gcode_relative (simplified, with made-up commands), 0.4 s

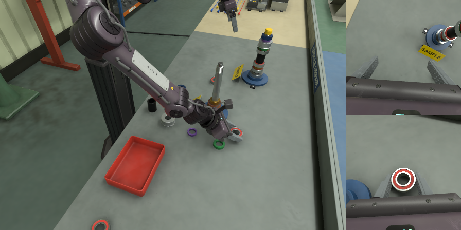R 581 -115 841, 60 47 -64, 62 -79 0, 50. L 380 364 1021, 30 17 -94, 50 -87 0, 110. Base. Camera 648 -691 1477, -35 61 -71, 88 48 -1

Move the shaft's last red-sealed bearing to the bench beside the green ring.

T1 G91 G1 X0.5 Y0.1 Z-3.8 A0.0 B0.0 C0.1 S68.2
